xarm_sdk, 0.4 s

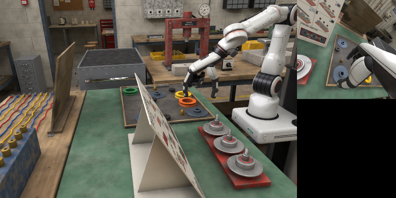R 488 134 119, -1 1 -100, 94 -33 -1, 68, tips 22 5 176, 21 127 178, 9 61 105, -14 57 94, -31 56 84. Base. Camera 854 1090 501, -12 -92 -37, -99 14 -3
arm.set_servo_cartesian([487.6, 134.4, 118.5, -179.5, -0.5, 70.7])
arm.set_gripper_position(422)
arm.move_thumb(21.6, 5.2, 176.5)
arm.move_index(21.1, 127.0, 177.7)
arm.move_middle(9.1, 61.4, 105.0)
arm.move_ring(-13.8, 57.1, 93.6)
arm.move_little(-30.6, 55.5, 84.4)
base.move(0.0, 0.0, 0.0)

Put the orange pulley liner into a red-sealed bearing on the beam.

arm.set_servo_cartesian([494.0, 38.0, 100.1, -180.0, 0.4, 59.8])
arm.set_gripper_position(419)
arm.move_thumb(21.4, 5.3, 176.5)
arm.move_index(21.1, 127.2, 177.7)
arm.move_middle(9.1, 61.4, 105.1)
arm.move_ring(-13.9, 57.1, 93.3)
arm.move_little(-30.4, 55.6, 83.9)
base.move(0.1, 0.0, 0.0)
